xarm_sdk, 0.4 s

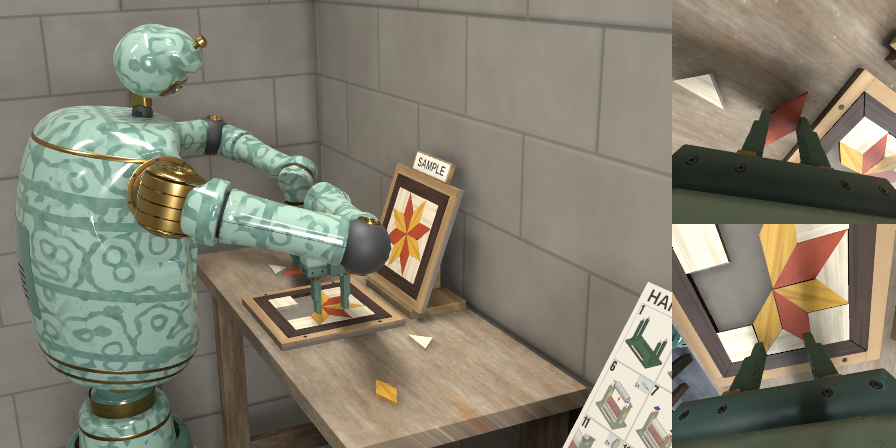R 419 -64 847, 0 -1 -100, 100 0 0, 48. L 451 182 846, 1 -1 -100, 31 -95 1, 34. Base. Camera -174 -1552 1512, 36 88 -30, 92 -39 -3
right.set_servo_cartesian([419.0, -64.2, 846.6, -180.0, 0.4, 90.0])
right.set_gripper_position(369)
left.set_servo_cartesian([450.6, 182.0, 846.3, 179.5, -0.3, 18.3])
left.set_gripper_position(261)
base.move(0.0, 0.0, 0.0)

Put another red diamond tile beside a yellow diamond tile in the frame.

right.set_servo_cartesian([466.2, -122.2, 850.4, -180.2, 0.1, 90.5])
left.set_servo_cartesian([419.8, 95.6, 858.1, 179.9, 0.1, 28.3])
left.set_gripper_position(184)
base.move(0.0, -0.1, 0.0)
